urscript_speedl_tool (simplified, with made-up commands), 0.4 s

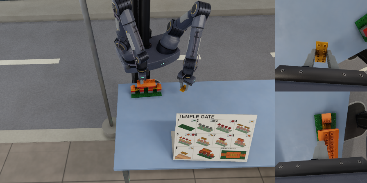R 5 1047 952, 0 100 0, -7 0 100, 0. L 299 1088 935, 0 100 0, -77 0 63, 31. Base. Camera 1185, -2 77 64, 100 2 0

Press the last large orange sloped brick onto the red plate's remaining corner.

right: speedl(in_tool([-0.001, 0.002, 0.020, 0.00, 0.00, 0.00]), a=5)
right: rq_move(254)
left: speedl(in_tool([0.000, 0.000, 0.000, 0.00, 0.00, 0.00]), a=5)
left: rq_move(252)
set_base([0.000, 0.000, 0.000])
